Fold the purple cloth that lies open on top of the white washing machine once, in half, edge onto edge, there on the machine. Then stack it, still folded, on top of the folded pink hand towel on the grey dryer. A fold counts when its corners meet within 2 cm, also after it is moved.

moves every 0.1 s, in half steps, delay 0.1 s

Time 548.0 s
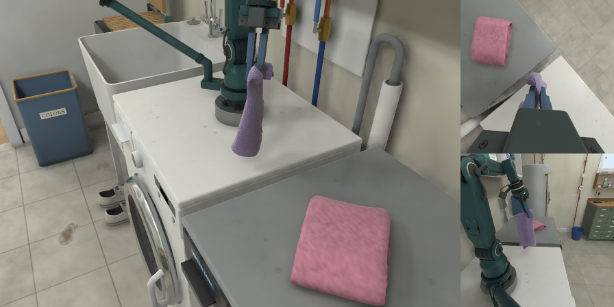C536 R510587443490594469405500530008

hold
hold
hold
hold
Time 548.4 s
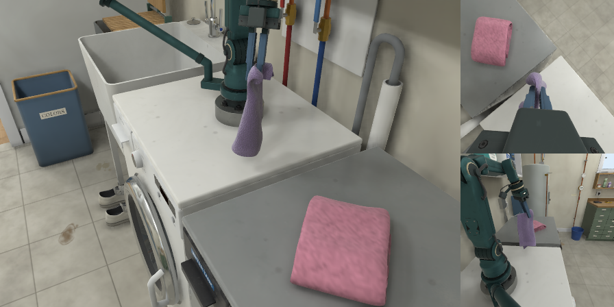C536 R510587443490594469404500530008

hold
R486500503500498500500
R468498507501492502500
R437498513502482504500
R413498518504474507500
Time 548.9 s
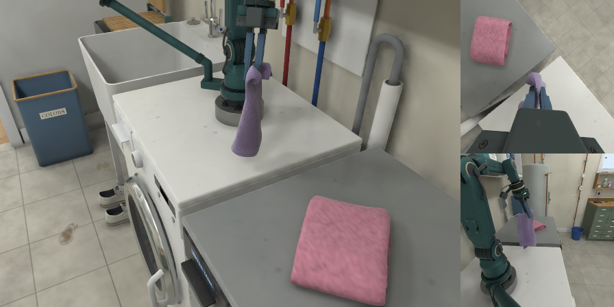C536 R508587443490594469404499528008

R393498522503468510500
R384496523503466510500
R383496524503464510500
R385496525503466510500
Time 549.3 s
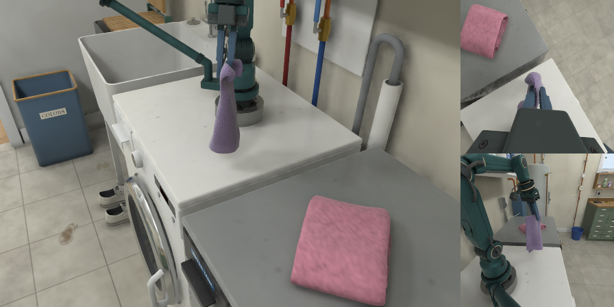C536 R489587447492595468401495509008

R394498525502468508500
R401500524501472506500
R410502525503474505500
R414502525502476504500
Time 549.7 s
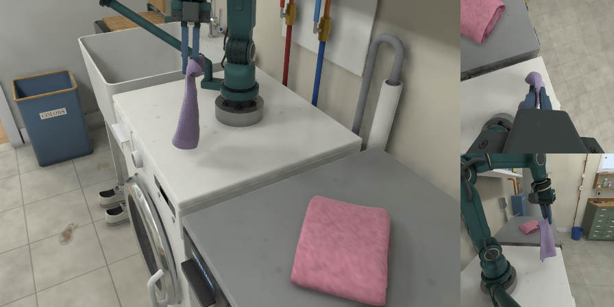C536 R473587451495595468401492492008

R421504525502476504500
R424506526499478503500
R435512523501482502500
R450520520500486500500
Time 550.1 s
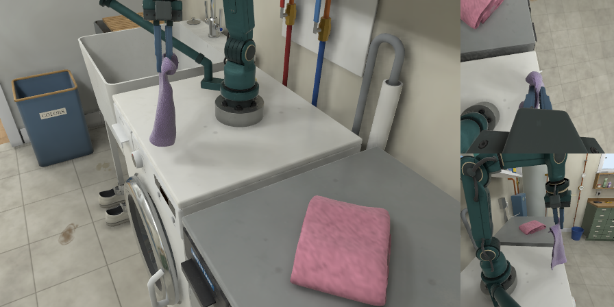C536 R459587455498595468403491479008

R475532512
R497542508501496497500
R521550501501500497500
R537552498500504496500
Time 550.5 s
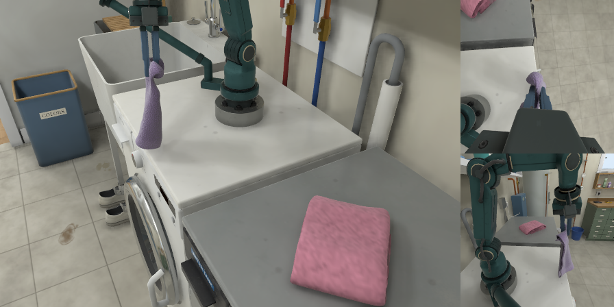C536 R454593458501595468404492473008

R550554493500510496500
R558556491500512496500
R566558490501516497500
R571560490500518496500
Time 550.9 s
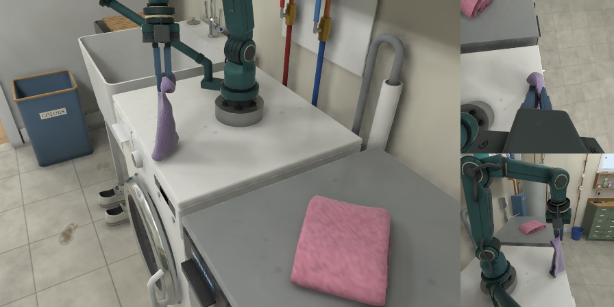C536 R462603457501595468403494479008

R573560489500520496500
R570562488501520493500
R570562488499520494500
R569562486499520494500
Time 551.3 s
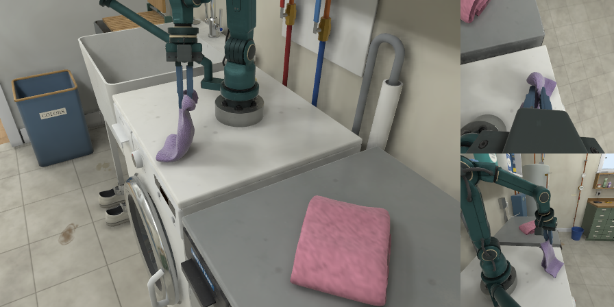C536 R473612455499595468401495488008

R567562487499520494500
R564562486501520493500
R561560488501518493500
R559558489499516494500
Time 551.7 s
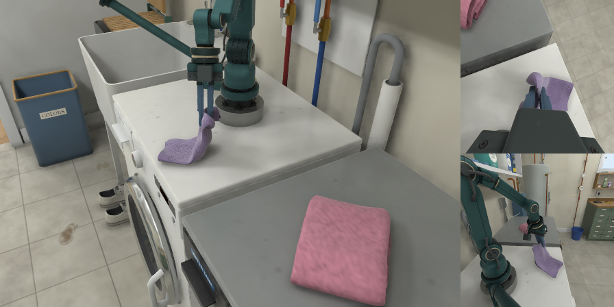C536 R484623452498595468400498500008

R555556489498514492500
R549552491497512490500
R542548490498510487500
R536542491498508487500
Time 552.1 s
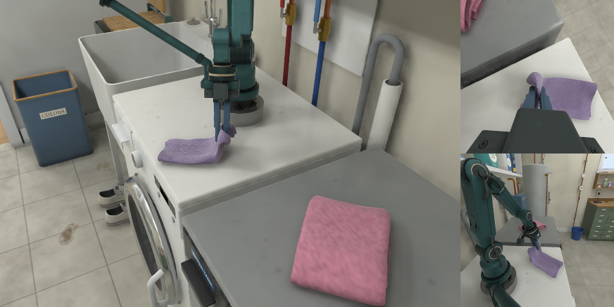C536 R493633451499595468400502508008

R527532491
R518522496499502494500
R510510497498502496500
R506504499
